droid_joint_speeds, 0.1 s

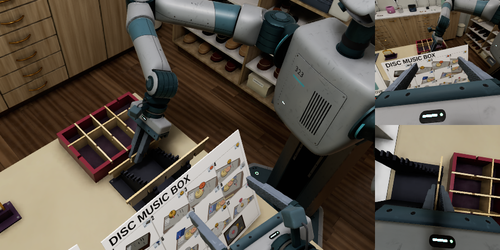R joints 94 46 -100 127 -115 73 70, 579 -168 62, 39 12 -91, 29 -96 0, 15. L joints 59 46 -19 113 -63 88 -17, 518 173 321, 1 -86 -51, -99 -8 11, 128. Torso joints 634. Camera 759 383 906, -35 -54 -77, -88 47 7

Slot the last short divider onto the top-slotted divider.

[0.00, 0.01, 0.00, 0.00, 0.01, 0.00, -0.01, 1.00, 0.00, 0.00, 0.00, 0.00, 0.00, 0.00, 0.00, 0.00, 0.000]
